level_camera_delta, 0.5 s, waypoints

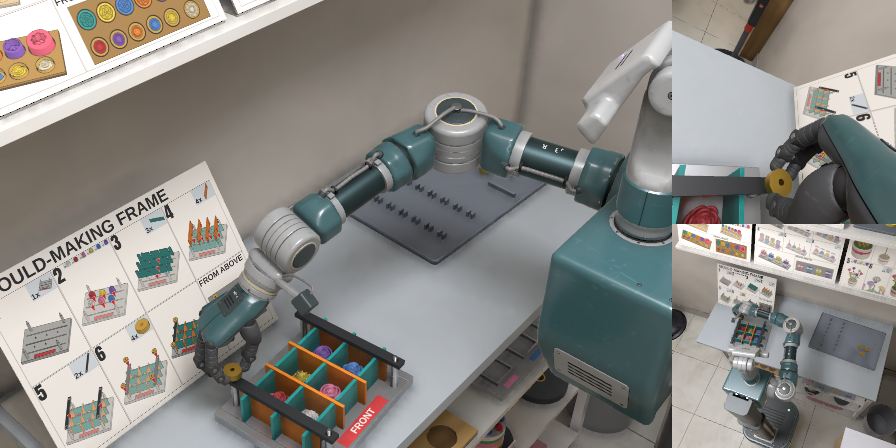R -157 939 870, 1 100 1, -90 2 -44, 18, tips 14 30 124, 25 63 125, 5 64 124, -10 40 58, -21 40 53. Base. Camera 1034, 0 61 79, 100 1 0

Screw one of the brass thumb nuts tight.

R499500499501603501485t505535484i496482494m500484493r500501498l500501499 B500500500
